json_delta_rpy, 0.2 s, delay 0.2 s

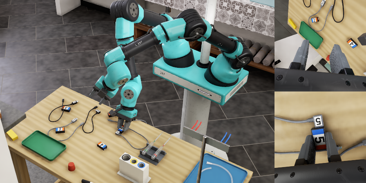R 641 -45 21, 34 3 -94, 9 -100 0, 24. L 744 -106 242, 20 -55 -81, -28 76 -59, 45. Camera 1722 921 1362, -61 -50 -61, -63 77 0

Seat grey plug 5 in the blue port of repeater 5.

{"right": {"grip": 0.46}}
